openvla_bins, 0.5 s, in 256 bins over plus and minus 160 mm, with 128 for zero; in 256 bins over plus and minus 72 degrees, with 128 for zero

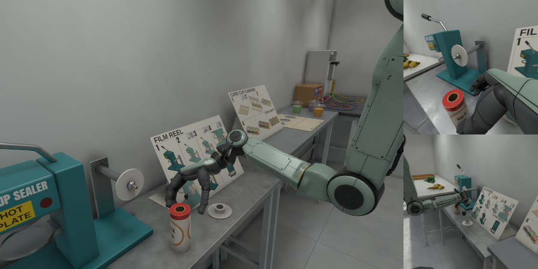R -49 212 712, -21 90 -39, -95 -9 31, 82, tips 20 6 149, 27 107 150, 5 107 150, -16 107 145. Base. Camera 1297, -1 -95 -32

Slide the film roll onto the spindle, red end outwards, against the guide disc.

121 161 113 128 126 127 154 128 134 128 128 122 128 128 122 128 128 122 128 128 128 128
